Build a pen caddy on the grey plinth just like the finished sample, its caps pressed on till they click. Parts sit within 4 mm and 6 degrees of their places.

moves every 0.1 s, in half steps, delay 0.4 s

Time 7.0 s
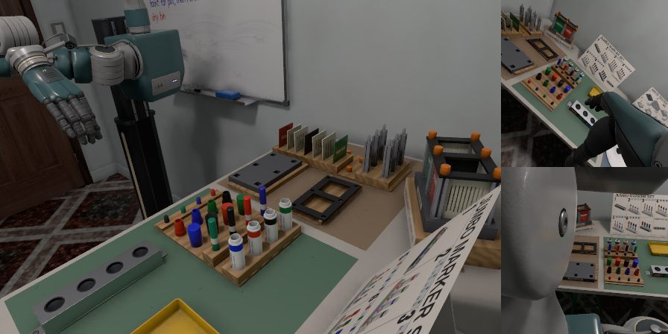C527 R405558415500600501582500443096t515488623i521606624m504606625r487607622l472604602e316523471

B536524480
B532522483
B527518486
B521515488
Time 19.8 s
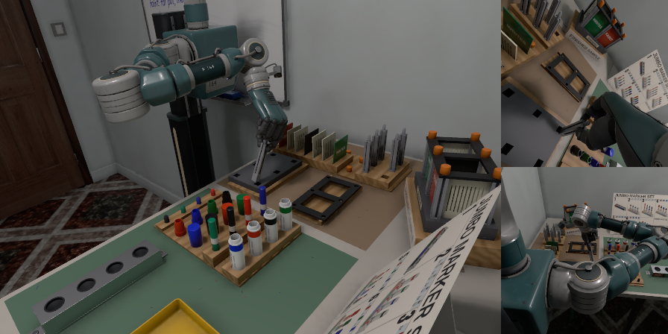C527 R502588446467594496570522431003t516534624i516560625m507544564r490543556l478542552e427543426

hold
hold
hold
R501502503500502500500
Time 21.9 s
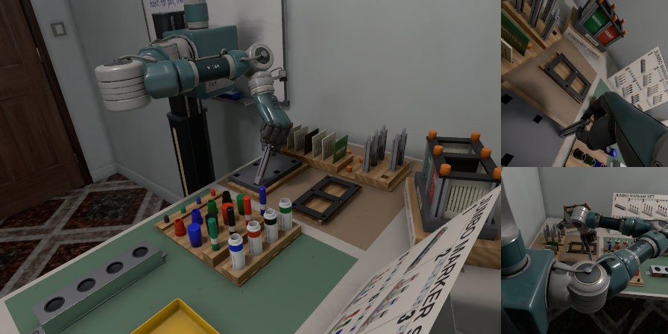C527 R504591445469595497567520428003t516534624i516560625m507544564r490543556l478542552e429538425

R473502503500500477500
R475504504501500479500
R483504504500500487500
hold
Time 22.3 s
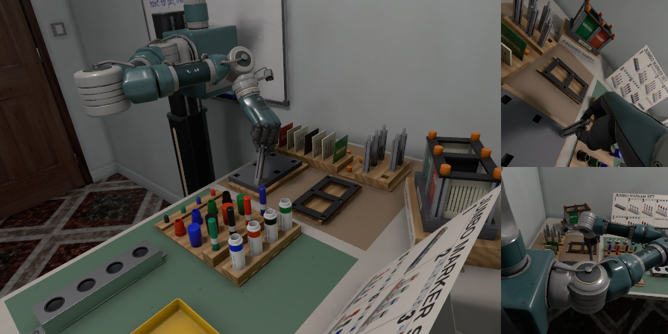C527 R499591445484599497569509428003t515534624i516560625m507544564r490543556l478542552e416540426

hold
hold
hold
hold
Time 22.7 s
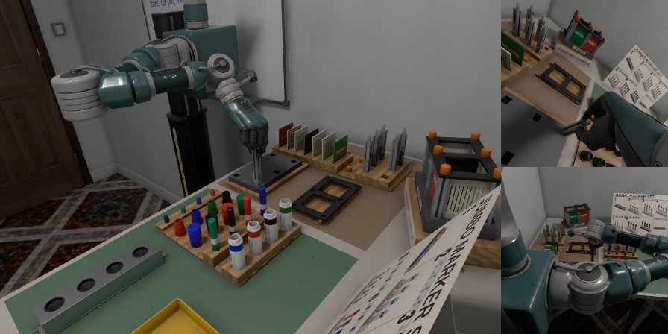C527 R495592445498600498570500428003t516534624i516560625m507544564r490543556l478542552e403542430

hold
R499506502500498500500
R499514502500496500500
R497518501500494500500
R499516502
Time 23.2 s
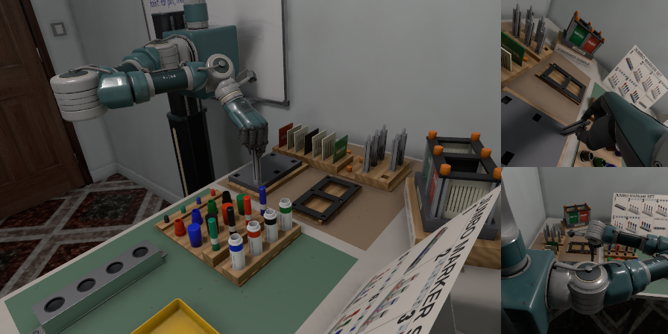C527 R495592445498600498570500428003t516534624i516560625m507544564r490543556l478542552e403542430

R499508502501498498500
hold
R499502504
hold
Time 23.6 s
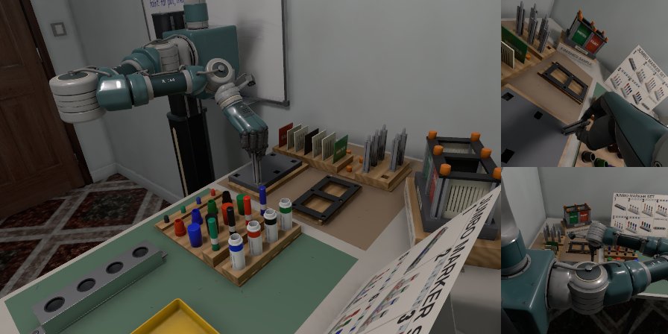C527 R495595445498600498572500431003t516534624i516560625m507544564r490543556l478542552e402543430

Rt500505499i501495499
Rt500502500i500498500
R499500502t500499500i500501500
R499498502t500499500i500501500
Rt500498500i500502500
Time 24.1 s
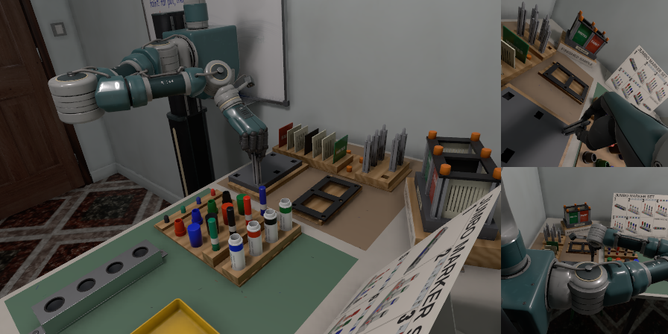C527 R495596445499600498572500431003t516534624i516561625m507544564r490543556l478542552e401543430

R501496503t500498500i499502500
R500490504t500496500i499504500
R500470504t500496500m500500502r500499502l500499502
R503450503i500503500m500497504r500497504l500500503
R514432503t499498500m500499507r500498506l500499504
R532430506m500500505r500499504e534470489
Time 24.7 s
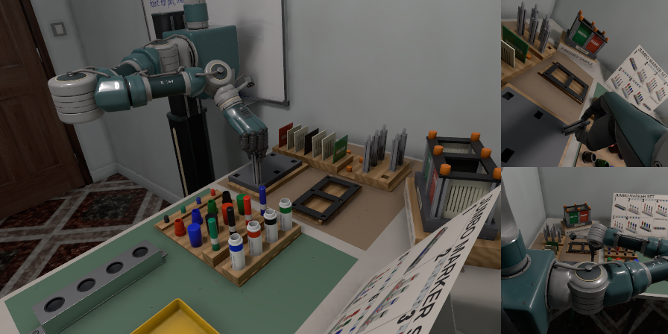C527 R495595445499600498572500431006t516532624i515563625m507544564r490543556l478542552e401543430

R566452507t499499500m500500504
R595480510m500500502r500500502l500500502
R611498512m500500502r500500502
R614500510m500500502r500500502
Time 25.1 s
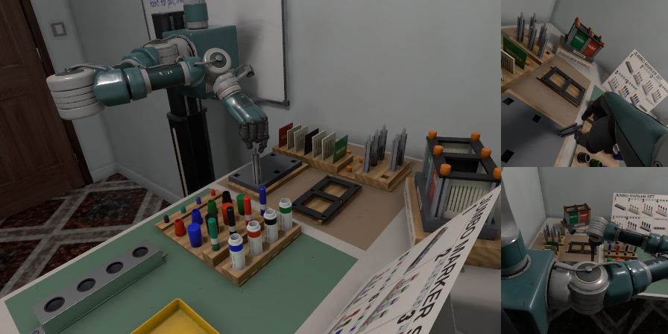C527 R496586445499600498572500431012t516528624i515567625m507542568r490540561l478541555e402541430

R611500512r500500502l501500501
R611498512501500498500m499501502e606494508
R611500512
R612498510l500499501
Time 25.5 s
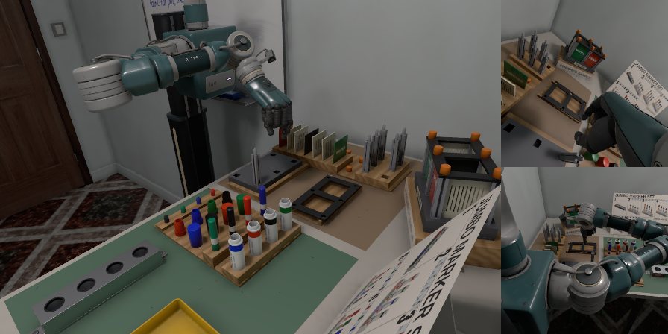C527 R513580446498600499572500431013t515527624i515567626m507543572r490540564l478540557e422537426

R614498510499498497500
R614500510
R611502512
R611500512501500498500e589502542
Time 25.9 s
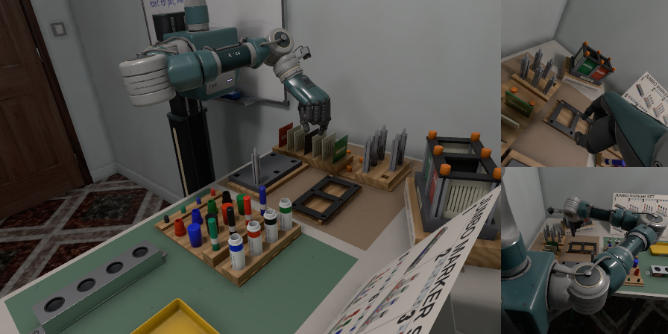C527 R536581448498600499572501431013t515527624i515567626m506543574r490540566l479540558e445536427

R612500510e592496551
R610502509
R601518510499500497500
R585528508
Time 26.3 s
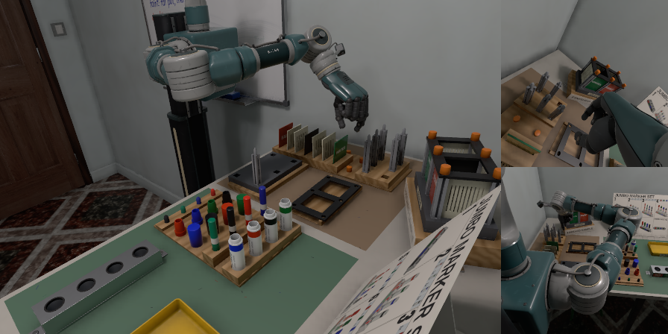C527 R559581450498600499573501431013t515527624i515567626m506543574r490540566l478539559e466537434

R550546504
R517554500
R501554498
R498546499e497522501
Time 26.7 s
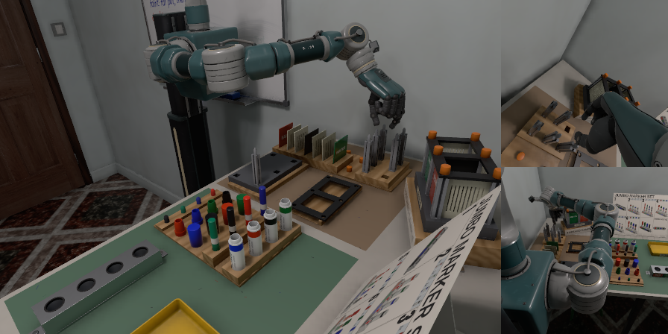C527 R582582452498600500573501431013t515527624i515567626m506543574r490540566l478539559e484537446

R497528501e500510500
hold
hold
hold
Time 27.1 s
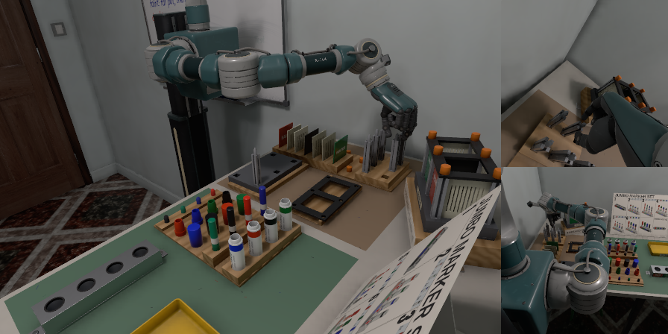C527 R589592453499600500573501431013t515527624i515567626m506543574r490540566l478539559e489543450

hold
hold
hold
hold
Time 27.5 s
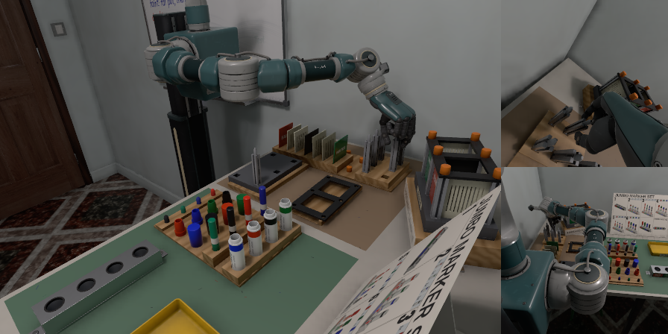C527 R588596453500600500573500431013t515527624i515567626m506543574r490540566l478539559e489544450

Rt500504500i500495500
hold
Rt500504500i500494500
Rt500503500i501494500
Rt500503500i501494500
Rt500503500
Rt500503499i500496498m500500499
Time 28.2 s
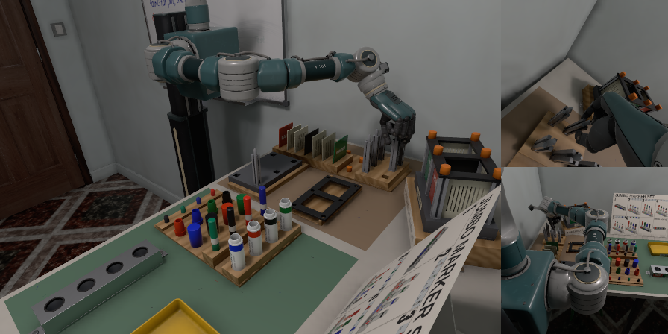C527 R588596453500600500573500431009t515530624i515564626m506543574r490540566l478539559e489544450

Rt501507498i501492497m500500497r500500497l501500498
R501490503
R500474504t501509498m500500497r500500497l501500497
R499456504i501493498m500500497r500500497
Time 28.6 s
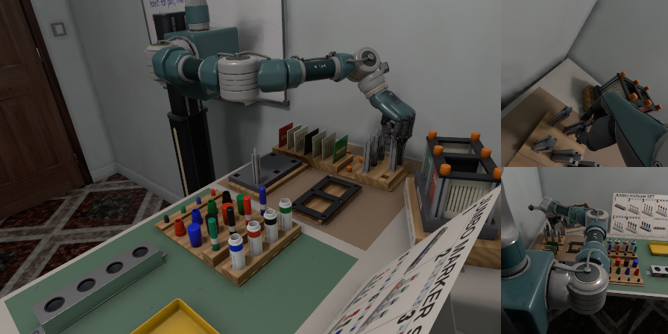C527 R588596453500600500573500431005t515531624i516560626m506543574r490540566l478539559e489544450

R499446504m500500497r500500497l500500498
R499428502i501492498m500500497r500500497l500500498
R499408502
R495390502t500507498m500500497r500501498l500501498e502442507
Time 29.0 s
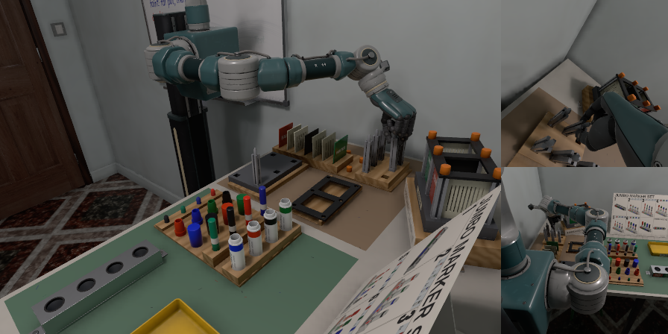C527 R588594453500600500573500431004t515532624i516558625m506544571r490540563l479539557e489543450

R490386505e499438508
R467402507500500504500i501492497m500500497r500501498l500501498e486448497
R432432511498500510500e465460479
R403462513497500514500
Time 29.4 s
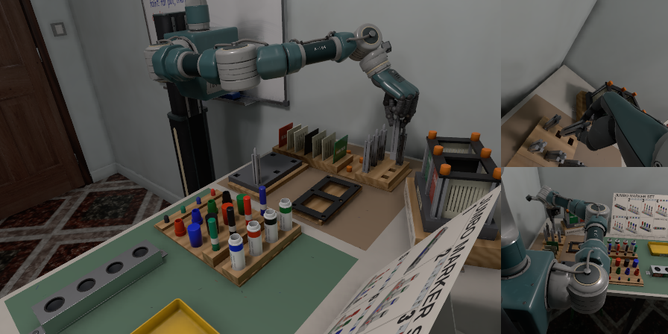C527 R588580452500600500573500431004t515532624i516559626m506544568r490540560l479539554e489537450

R390484514499500515500t501508498m500501499r499501499l500501499
R387496516500500517500
R386500515500500517500
R387502517497500518500
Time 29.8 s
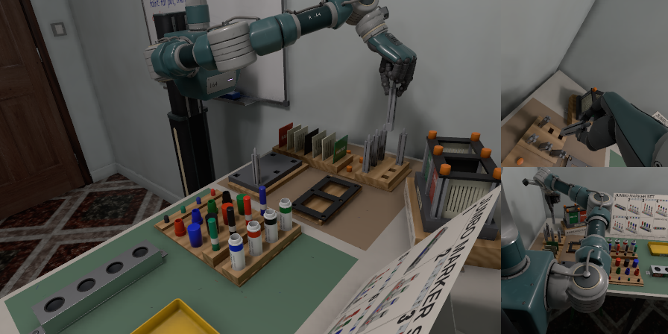C527 R582560453497600499573502431004t515532624i516558625m506544565r490541558l478541552e485525449

R387502517497500518500e438488471
R387502517498500516500e439484475
R386502515498500516500e429466480
R387512516499500519500e426454487
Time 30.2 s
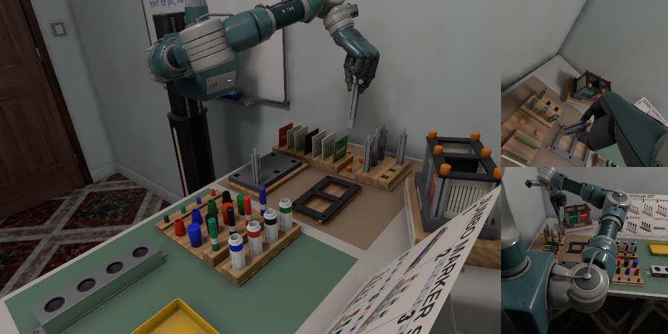C527 R561558455488599498572508431004t515532624i516558625m506545564r490542557l478542551e472523439

R394524516500500517500e430468489
R415550515500500513500
R448584508501500509500
R477604504
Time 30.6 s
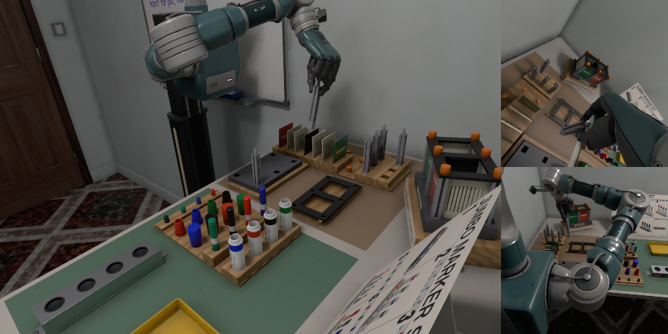C527 R535558458476597496571515431004t515532624i516558625m506545564r490542557l478542551e458519434

R494606504500500504500
R498588506
R500562506e506528496
R499534504e501514498
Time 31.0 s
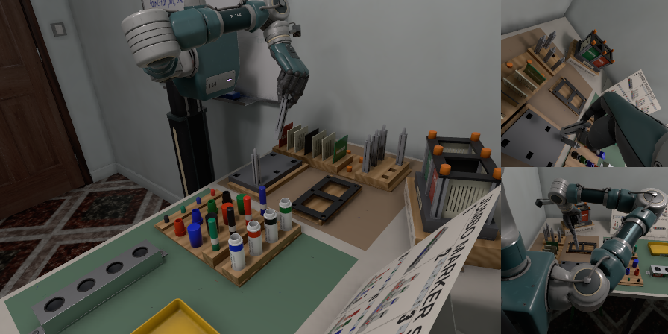C527 R517567460469595496570520431004t515532624i516558625m506545564r490542557l478542551e447518431

R499514502e498504499
hold
hold
hold
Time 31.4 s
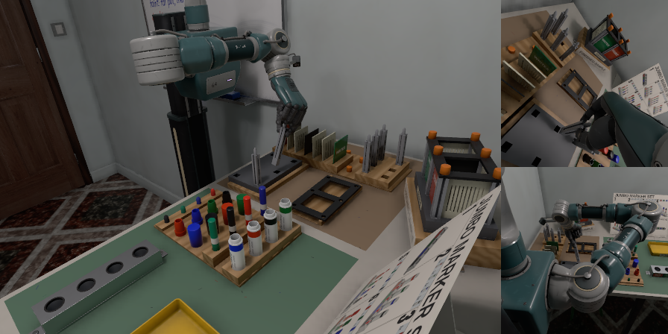C527 R516586460466594496569522431004t515532624i516558625m506545564r490542557l478542551e449527429

hold
hold
hold
R501504503500504500500
R503508503501506503500
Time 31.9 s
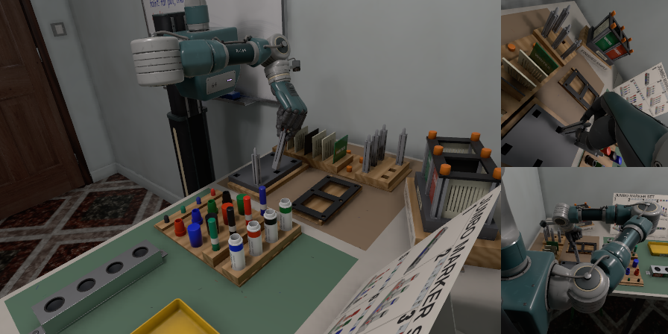C527 R516588460467594496569522431004t515532624i516558625m506545564r490542557l478542551e449528429

R505512504502508505500
R505510504502506505500
R501510503
R499508502499502502500
R501506503
R506502502
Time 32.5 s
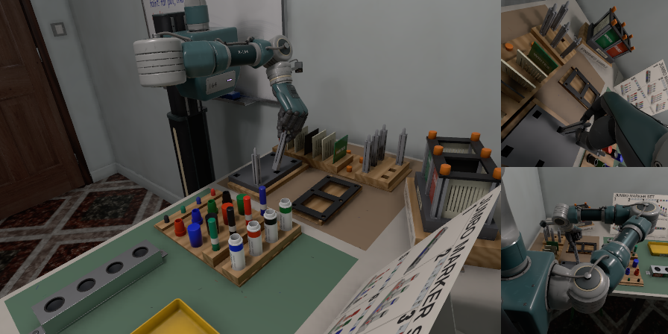C527 R516589460466594497567523430004t515532624i516558625m506545564r490542557l478542551e450529429

R507500503
R507500503
R507500505t502508497i501494498r500501500
R505500504501500498500
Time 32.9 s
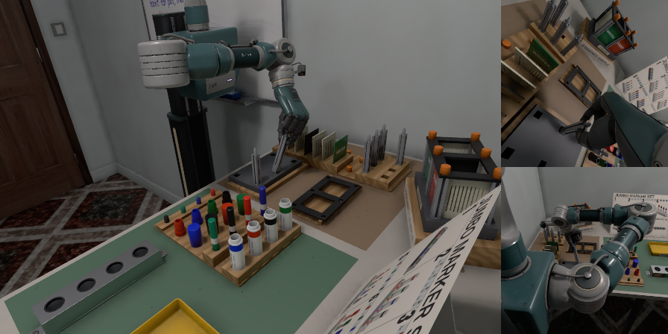C527 R517591460463593499565525428004t515532624i516558625m506545564r490542557l478542551e452530429

R497500503500500494500
R489500502500500487500
R480500503501500479500
R473498503500500477500
